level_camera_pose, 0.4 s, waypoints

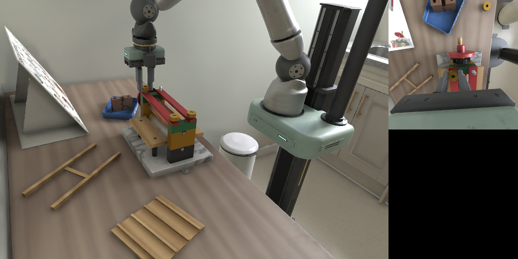R -126 336 817, 0 100 0, 85 0 52, 23. Base. Camera 506, 4 50 86, 100 -8 0
R469584454500600500585500552023 B500500500

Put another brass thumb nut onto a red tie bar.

R469585454500600500595500470000
